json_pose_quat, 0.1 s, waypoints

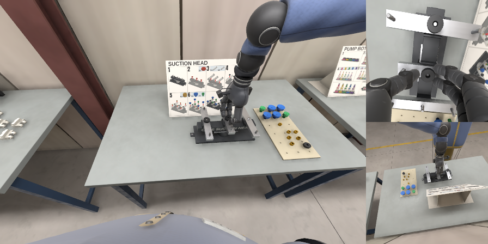R 577 -131 129, 1 0 -100, 96 29 1, 27, tips 0 -27 176, 15 23 177, -15 23 178. Base. Camera 133 7 576, 65 11 -76, 16 -99 0
{"arm": {"position": [0.577, -0.131, 0.129], "rotation": [0.004, 0.597, 0.802, 0.001], "gripper": 0.027, "thumb": [0.000, -0.027, 0.176], "index": [0.015, 0.023, 0.177], "middle": [-0.015, 0.023, 0.178]}, "base": [0.000, 0.000, 0.000]}

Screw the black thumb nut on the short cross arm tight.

{"arm": {"position": [0.578, -0.132, 0.131], "rotation": [0.000, 0.359, 0.933, -0.001], "gripper": 0.030, "thumb": [0.000, -0.027, 0.177], "index": [0.015, 0.025, 0.178], "middle": [-0.015, 0.026, 0.178]}}
